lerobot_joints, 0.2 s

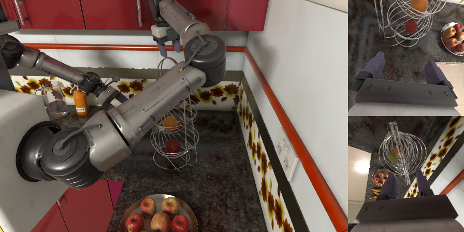R joints 116 39 -92 82 97 -102 -5, 590 -265 529, 19 -9 -98, 71 -67 20, 46. L joints 106 17 -132 85 0 24 93, 588 -22 249, 7 -76 -64, -100 -8 0, 93. Torso joints 510. Base. Camera -262 -546 796, 81 26 -53, 29 -96 -1
{"right_j1.pos": 116.3, "right_j2.pos": 39.2, "right_j3.pos": -92.4, "right_j4.pos": 81.9, "right_j5.pos": 97.1, "right_j6.pos": -102.5, "right_j7.pos": -4.9, "right_grip.pos": 49, "left_j1.pos": 105.5, "left_j2.pos": 16.7, "left_j3.pos": -132.5, "left_j4.pos": 85.0, "left_j5.pos": 0.3, "left_j6.pos": 23.9, "left_j7.pos": 93.3, "left_grip.pos": 99, "t1.pos": 510.4, "forward.pos": 0.0, "left.pos": 0.0, "turn_left.pos": 0.0}

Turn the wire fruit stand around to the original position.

{"right_j1.pos": 116.3, "right_j2.pos": 39.2, "right_j3.pos": -92.4, "right_j4.pos": 81.9, "right_j5.pos": 97.1, "right_j6.pos": -102.5, "right_j7.pos": -4.9, "right_grip.pos": 49, "left_j1.pos": 105.5, "left_j2.pos": 16.7, "left_j3.pos": -132.5, "left_j4.pos": 85.0, "left_j5.pos": 0.3, "left_j6.pos": 23.9, "left_j7.pos": 93.3, "left_grip.pos": 99, "t1.pos": 510.4, "forward.pos": 0.0, "left.pos": -0.1, "turn_left.pos": 0.0}
